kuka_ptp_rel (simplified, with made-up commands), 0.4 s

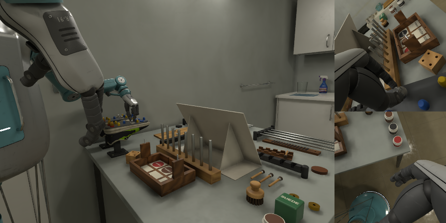R joints 84 18 -69 84 -84 95 -114, 412 -6 378, -72 23 -65, 69 19 -69, 96, tips 15 -12 123, 21 106 124, 4 106 125. L joints -41 40 77 71 88 -90 -80, 77 678 191, 0 0 -100, -97 26 0, 3, tips 16 -33 124, 16 -59 126, 7 -44 67. Torso joints 433. Base. Camera 660 -195 416, -39 90 -18, 92 38 -4

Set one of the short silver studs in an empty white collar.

R: PTP_REL {A1 -0.02, A2 0.08, A3 0.02, A4 0.10, A5 0.01, A6 -0.01, A7 0.01}
L: PTP_REL {A1 -0.05, A2 -0.09, A3 0.05, A4 0.23, A5 -0.01, A6 0.02, A7 -0.10}
L: GRIP(6.9)
L: SET_thumb({thumb_x -0.5, thumb_y 6.8, thumb_z 1.2})
L: SET_index({index_x -0.8, index_y -7.8, index_z 1.3})
